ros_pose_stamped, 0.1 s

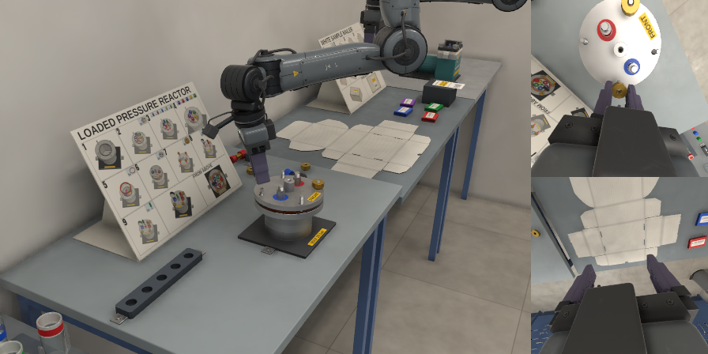R 200 -270 1099, 0 0 -100, 0 -100 0, 94. L 205 456 977, -14 -13 -98, -65 76 0, 27. Base. Camera -324 1457 1510, 41 -80 -43, -89 -46 1
right_pose: {position: {x: 0.2002, y: -0.2700, z: 1.0992}, orientation: {x: -1.000, y: 0.000, z: 0.000, w: 0.000}}
right_gripper: {position: 0.0940}
left_pose: {position: {x: 0.2046, y: 0.4564, z: 0.9773}, orientation: {x: 0.345, y: -0.934, z: 0.034, w: 0.089}}
left_gripper: {position: 0.0267}
base: {forward: 0.0000, left: 0.0000, turn_left: 0.000}

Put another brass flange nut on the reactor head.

right_pose: {position: {x: 0.2004, y: -0.2697, z: 1.0994}, orientation: {x: -1.000, y: 0.000, z: 0.000, w: 0.000}}
left_pose: {position: {x: 0.2048, y: 0.4560, z: 0.9750}, orientation: {x: 0.345, y: -0.934, z: 0.034, w: 0.089}}
left_gripper: {position: 0.0003}
